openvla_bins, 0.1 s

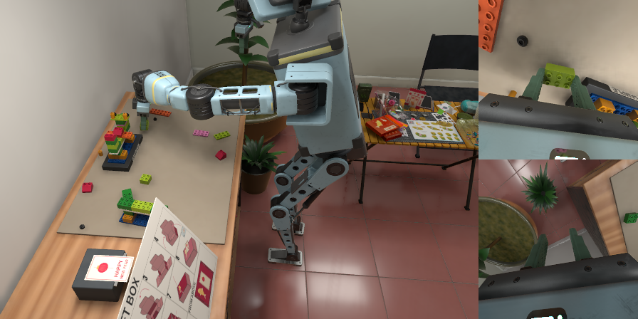R 22 -524 1682, -1 73 68, -37 63 -68, 39. L -401 -153 1510, -17 73 66, 10 68 -73, 46. Base. Camera 963, 1 -73 -68

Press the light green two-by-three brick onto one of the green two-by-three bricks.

128 128 128 128 128 128 91 128 116 116 128 122 123 84 128 128 128
